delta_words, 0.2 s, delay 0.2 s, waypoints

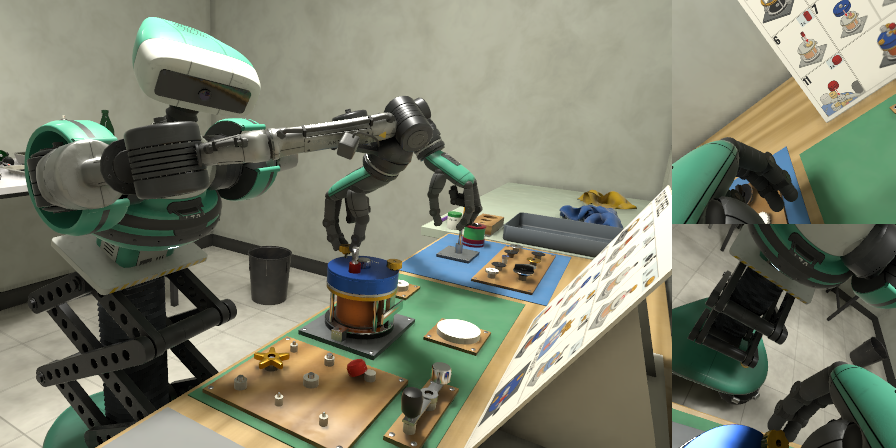R 31 231 770, 6 100 -1, -69 4 72, 16, tips 15 32 124, 23 62 125, 7 62 125, -11 43 56, -22 42 51. L 235 224 932, 0 100 0, -89 0 45, 29, tips 15 -24 124, 24 -69 125, 6 -69 125, -10 -40 66, -22 -40 59. Base. Camera 356, 1 25 97, 100 -5 0

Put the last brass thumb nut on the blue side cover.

R down 7 near 1 tipaway 1 cw 29 tipleft 3 close 15t501512496i499491497m500495499r501500500l500500500 L down 1 open 1t500501501i500500500m499500501r500500499l500500500 B500500500
